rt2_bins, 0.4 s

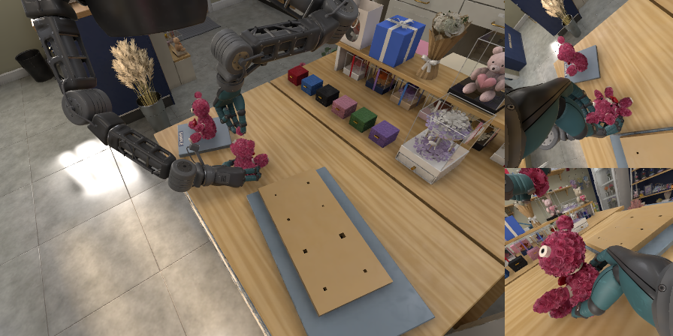R 358 198 37, -67 46 -58, 57 82 0, 74, tips 19 1 124, 24 89 126, 6 92 125, -10 43 55. L 362 200 215, 44 14 -89, 74 50 45, 20, tips 15 -29 124, 24 -64 125, 7 -63 125, -10 -43 56. Base. Camera 929 211 729, -63 1 -78, 13 99 -9

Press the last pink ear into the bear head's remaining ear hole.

0 128 128 128 128 128 128 98 128 128 128 128 128 128 128 128 128 128 128 128 101 101 106 156 124 93 243 128 128 128 128 128 128 128 128 128 128 128 128 128 128 128
